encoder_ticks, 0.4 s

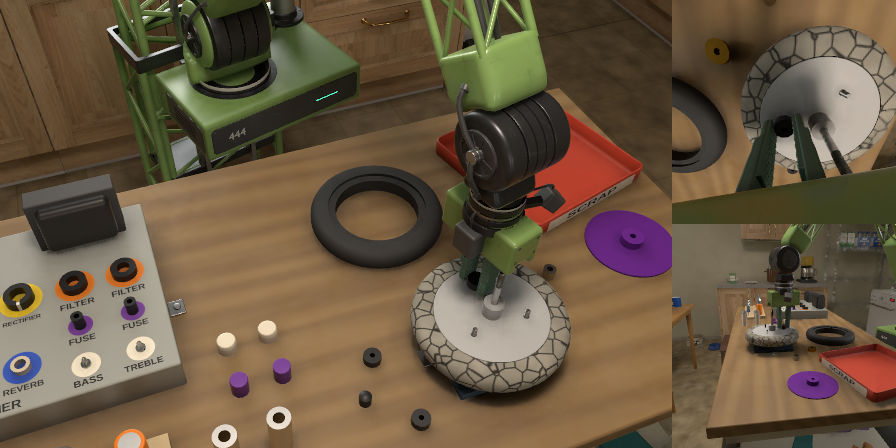R joints 3 31 113 0 36 86, 764 -35 67, 0 0 -100, 100 1 0, 21. Torso joints 567. Base. Camera 1106 -507 769, -55 40 -73, 58 81 0
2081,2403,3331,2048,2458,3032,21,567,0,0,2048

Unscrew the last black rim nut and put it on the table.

2081,2403,3331,2047,2458,2597,0,567,0,0,2048
